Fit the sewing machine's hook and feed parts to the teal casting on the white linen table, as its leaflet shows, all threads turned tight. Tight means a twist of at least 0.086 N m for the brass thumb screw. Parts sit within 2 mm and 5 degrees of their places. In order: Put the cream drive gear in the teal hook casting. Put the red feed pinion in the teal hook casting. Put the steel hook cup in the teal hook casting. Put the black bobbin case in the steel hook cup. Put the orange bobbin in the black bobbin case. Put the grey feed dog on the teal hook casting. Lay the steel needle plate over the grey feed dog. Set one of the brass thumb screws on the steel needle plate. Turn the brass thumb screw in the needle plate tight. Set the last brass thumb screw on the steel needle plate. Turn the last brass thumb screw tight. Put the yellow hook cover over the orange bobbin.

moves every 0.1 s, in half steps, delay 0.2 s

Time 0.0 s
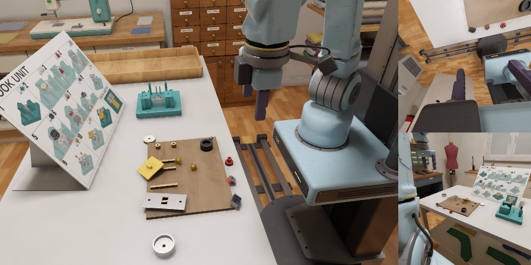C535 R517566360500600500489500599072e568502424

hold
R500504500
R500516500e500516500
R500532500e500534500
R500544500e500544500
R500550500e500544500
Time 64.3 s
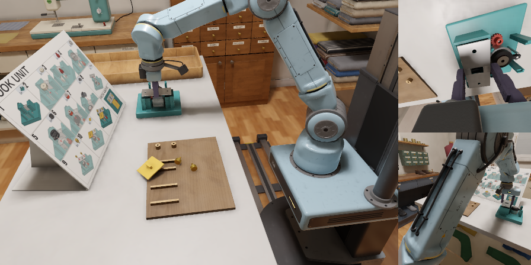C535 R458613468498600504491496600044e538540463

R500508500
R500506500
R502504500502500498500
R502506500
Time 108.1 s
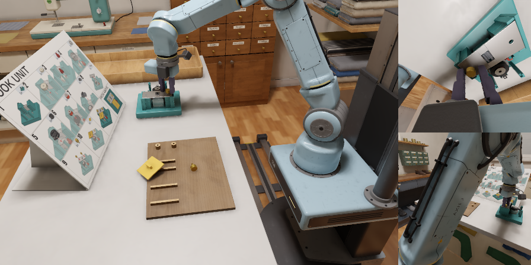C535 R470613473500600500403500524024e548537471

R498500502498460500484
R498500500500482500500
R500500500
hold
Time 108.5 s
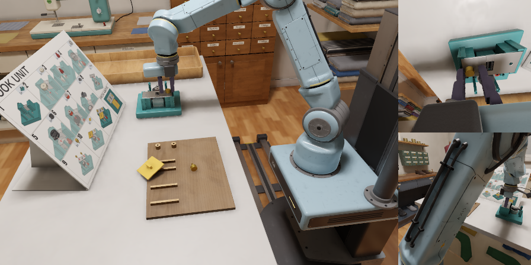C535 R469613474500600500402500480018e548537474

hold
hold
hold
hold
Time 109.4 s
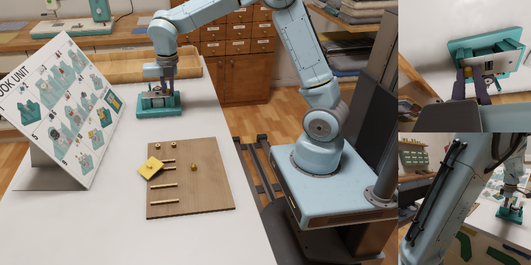C535 R469613474500600500400500501014e547537472

R498500494500604500500
R496500496500604500500
R496498496500604500500
R494498496502604500500
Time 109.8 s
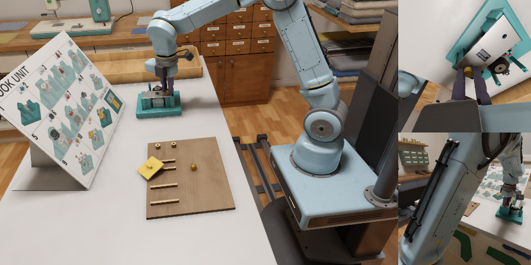C535 R468613472500600499429500570014e546536467

R494498498502604500500
R494498500500604500500
R494498500500604500500
R494498502502604500500
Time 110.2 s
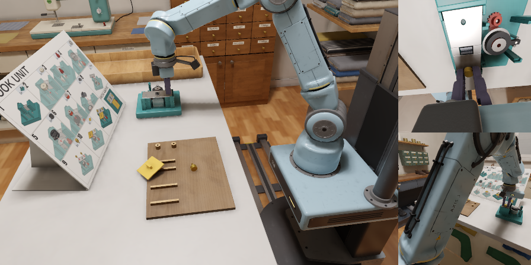C535 R467613472500600500501500600014e545536462

R494498502500602500500e494502490
R494498504500602500500
R496498504500604500500
R496498506500606500500
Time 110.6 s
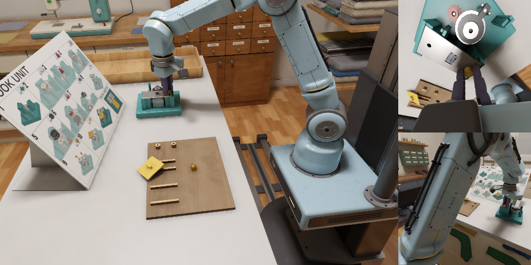C535 R466613472500600500572500570014e543537459

R498498506500606500500
R500498506500608500500
R500498506500610500500
R502498506500612500500
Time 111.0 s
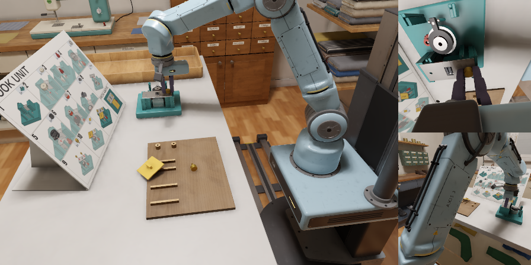C535 R465613474500600500600500496014e542537455

R504498506500610500500
R506498506500610500500
R506500504500610500500
R506500502500608500500
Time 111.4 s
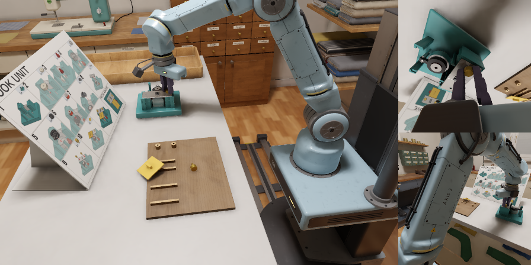C535 R466613475500600500564500423015e541537451

R506500500500606500500e502498484
R508500500500598500500
R506500500500572500500
R504500500500544500510
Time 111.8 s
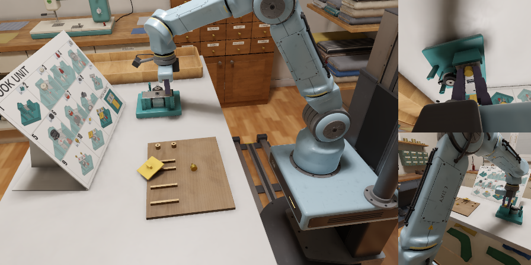C535 R467613475500600500487500401015e541537447

R502500504500522500509
R502500506
hold
hold
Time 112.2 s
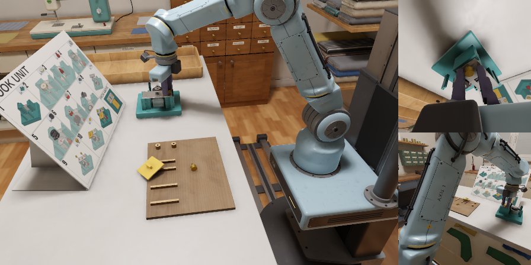C535 R468613476500600500459500409024e540537446

hold
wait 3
R500496500
R500486500500498500500
R502476494502494500500
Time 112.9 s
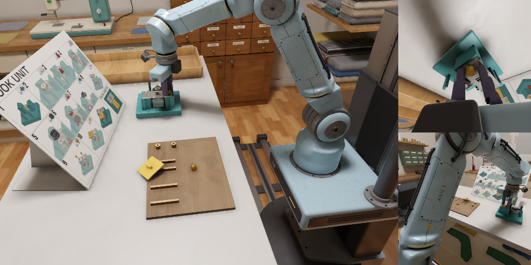C535 R468613476500600500460500408024e541537446

R507472468506474502500
R514476438508454502500
R520486415510442500500
R521494405512436500500
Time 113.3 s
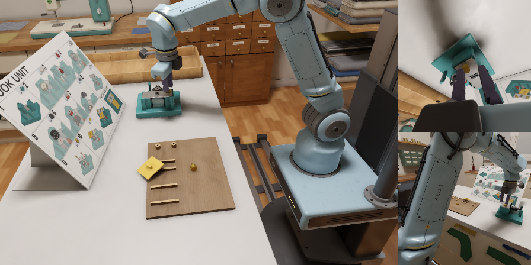C535 R470607469499600504478503403024e546534443

R521498401514434498500
R521500403514434496500
R521500403514436494500
R523498401516436494500
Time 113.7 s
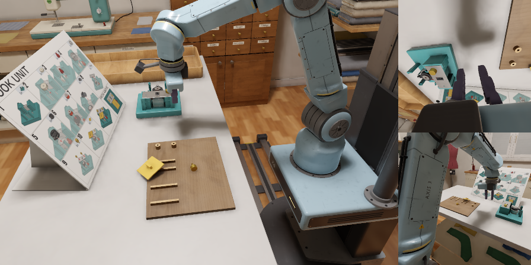C535 R474607448497599513528513405024e555531438

R521500401516436492500
R521500401516436490500
R521500403516436488500
R521500401516436488500
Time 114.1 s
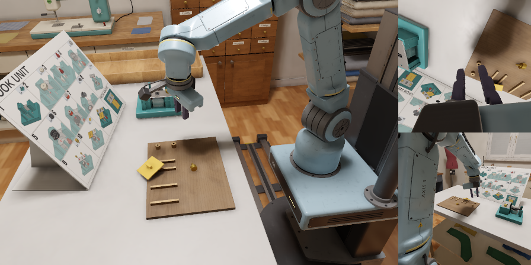C535 R479606426494597522571520432024e559530432

R519500401518438486500
R521502403518438484500
R519512405518438484500
R518528413518440482500
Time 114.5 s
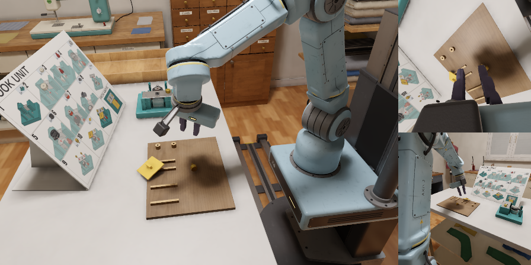C535 R484606404491595531596517476024e558532425

R510550444518444482500
R501566480516452484500
R498556500510468488500
R496534508506484494500
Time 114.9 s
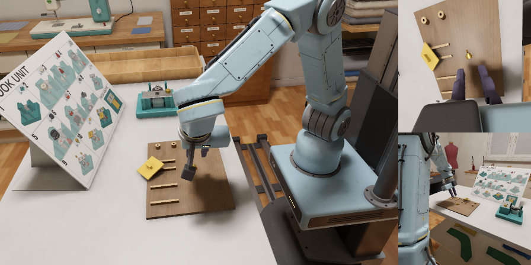C535 R487616391489591539598503520024e553537416

R500514508
R500504502
hold
hold
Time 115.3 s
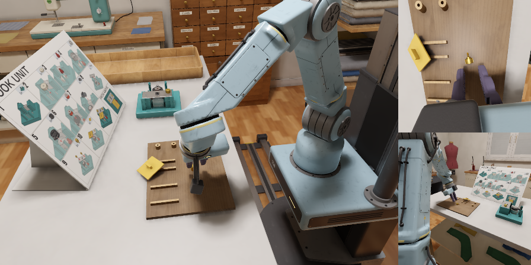C535 R486621392488591541596500528024e551538415

R500510504
R498520508
R496524512500498500500
R498522512
R498520510
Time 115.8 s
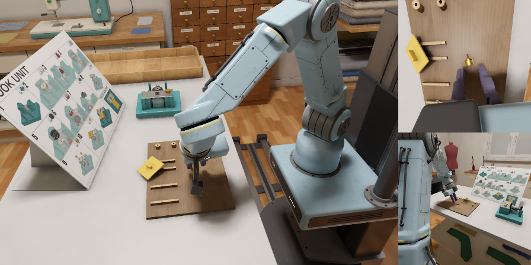C535 R486624394488591541596500527024e550538415

R498518508500500500488
R498510504
hold
hold
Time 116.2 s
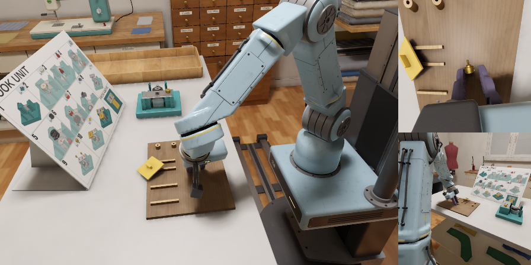C535 R486628396488591541596500528022e549539415

hold
hold
R500498500500500500495
R500486500
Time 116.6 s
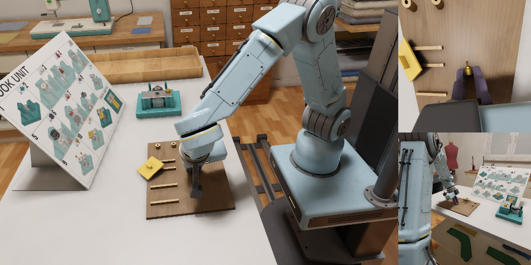C535 R486628396488591541596500528015e549539415

R500472500500498498500
R500456502506486488500
R498446506513472478500
R494440514515462470500
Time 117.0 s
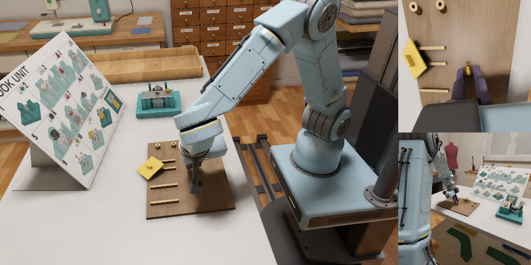C535 R486622396490590542594496533015e551538416

R489440524515458464500
R483448540517458462500
R477460551517458460500
R474474559513460460500
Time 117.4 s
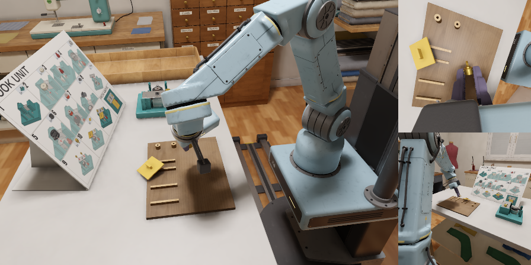C535 R483609401498587550575468557015e549538418

R472484565511460458500
R472494567511460458500
R470500565511460456500e464516515
R470500567509462454500
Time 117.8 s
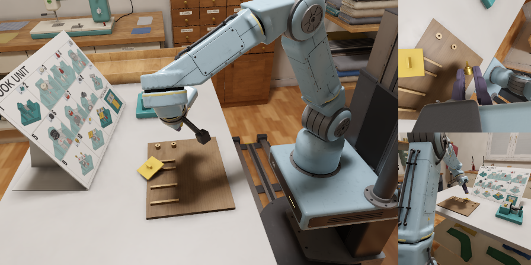C535 R477605415508581558541444572015e543540420

R470500567507462454500
R472500567507464454500
R470498565505464454500
R470498567503466452500
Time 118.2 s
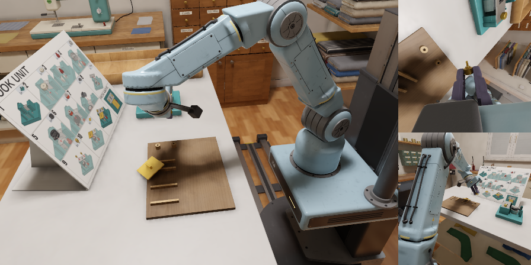C535 R471605430518573566497433574015e535544423

R470498567503468452500
R470498569503468450500
R470496567501468448500
R470496567499470448500
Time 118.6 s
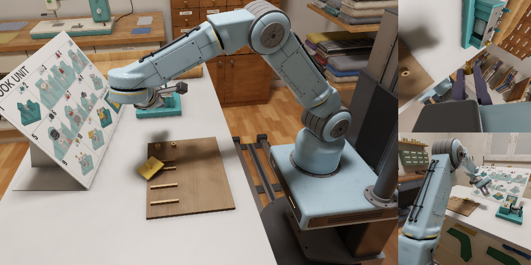C535 R464605445526563573455441567015e528549425

R468496567499472448500
R468498567497474448500
R468500565497476446500
R470504563497478448500
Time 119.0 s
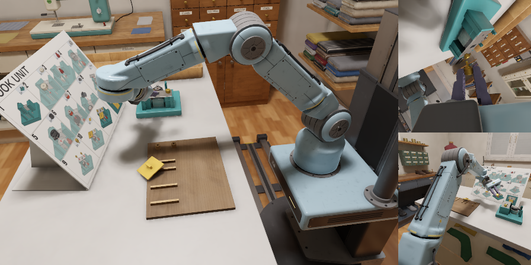C535 R457604460533553578423467555015e519556427

R473510553497480454500
R483514532497488470500
R492514514498494484500
R498510504498496492500
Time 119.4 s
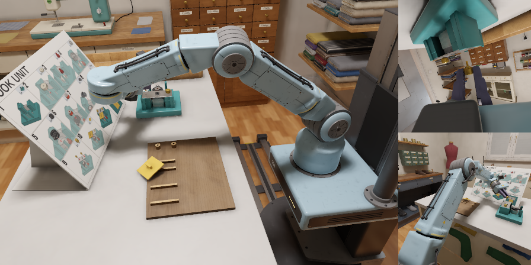C535 R452606471538543582410497544015e512564429

R500506502
hold
hold
hold
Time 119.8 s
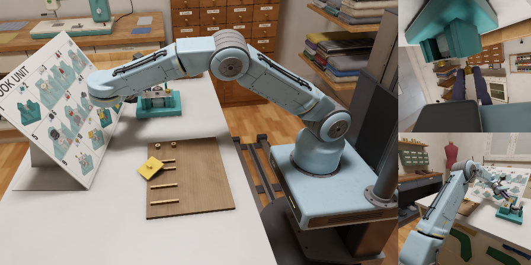C535 R451608472538542582409500542015e511565429

R500504500
R500506500
R500508500
R500508500
R500510502
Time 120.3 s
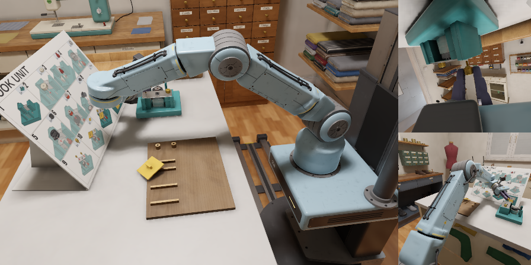C535 R451609472538542582409500542015e511565429

R500512502
R500512500
R500508498
R500504500
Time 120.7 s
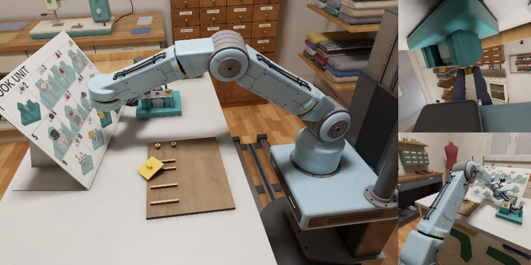C535 R451611472538542582409500542015e510566429

hold
hold
R500502500500500500510
R500502500500500500509
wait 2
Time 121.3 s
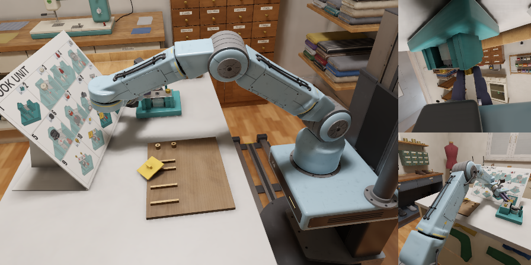C535 R451612472539542582409500542020e510566429

R500500500
R504500498
R506500498498500502500
R504500498492500504500
R500502500482500508500
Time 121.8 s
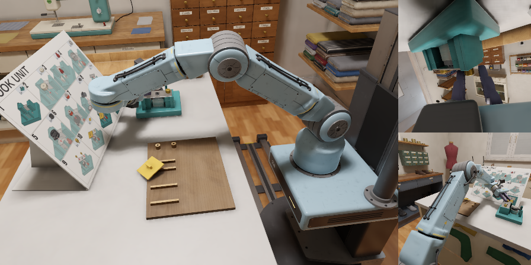C535 R452612472538543582409500542024e511565430

R500502500472500513500
R500500500464500517500e523464549
R500502500458500519500
R500502500458500519500
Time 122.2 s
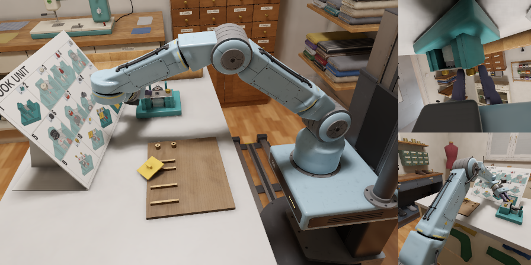C535 R452612471535558574409500542024e514559437

R500502498458500519500
R500502500457496519500
R500502502455488519500
R500500502454472517500
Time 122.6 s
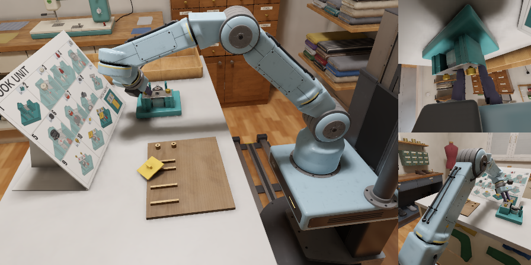C535 R452613471524582552409500542024e521552448

R500500502454456513500
R500500504454444509500
R500502506456440505500
R500502504466450501500
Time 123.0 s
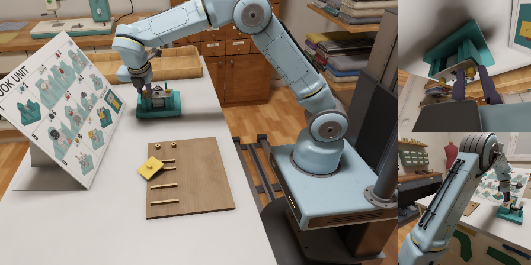C535 R452613472505597523402501518024e531545460

R500502504476466499500
R500502502486482498500
R500500502
hold
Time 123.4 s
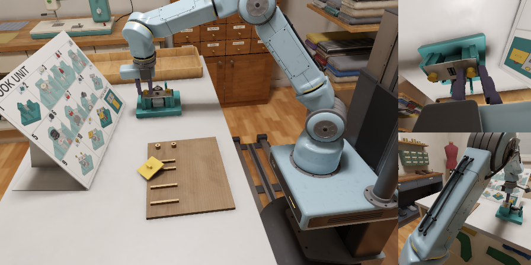C535 R452613472500600501401500485024e532545468

hold
hold
R498500500500500500496
R494498498500500500487
hold
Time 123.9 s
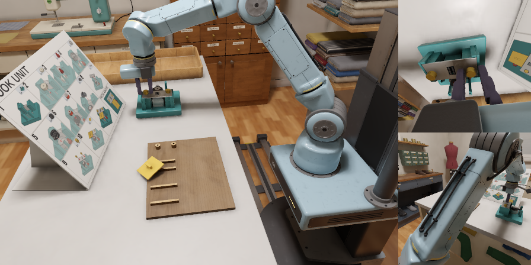C535 R452613472500600500401500484024e532545468

hold
hold
R500498500500502500495
R500498498500518500504
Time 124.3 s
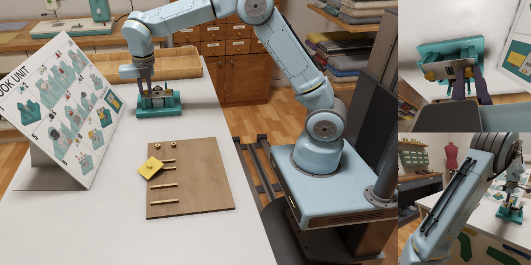C535 R451613472500600500401500484015e532546468

R500498498500538500500
R500498496500568500500
R498498494500592500500
R498498494500602502500
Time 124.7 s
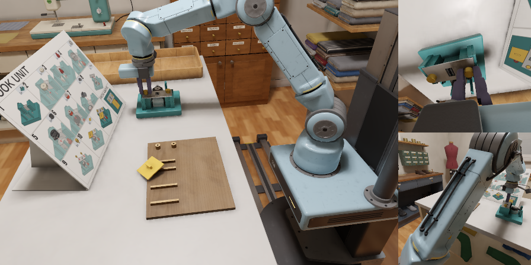C535 R451613472500600500400500505015e531545466

R496498494500604502500
R496498494500604500500
R494498496500604500500
R494498496500604500500
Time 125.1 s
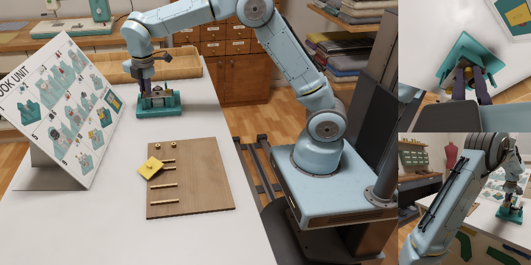C535 R450613471500600500433500574015e530545461

R494498498500604500500
R494498498500604500500
R494498500500606500500
R494498502500608500500
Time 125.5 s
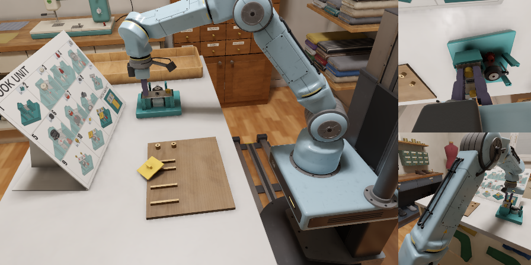C535 R449613470500600500507500600015e528546456

R494498502500610500500
R496498504500608500500
R496498504500610500500
R498498504500610500500
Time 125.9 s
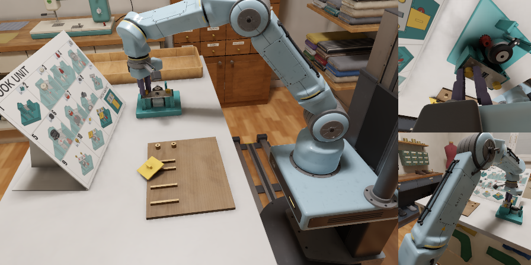C535 R448613471500600500578500562015e526547451

R498498504500608500500
R500498506500610500500e494506484
R502498504500610500500
R502498504500608500500
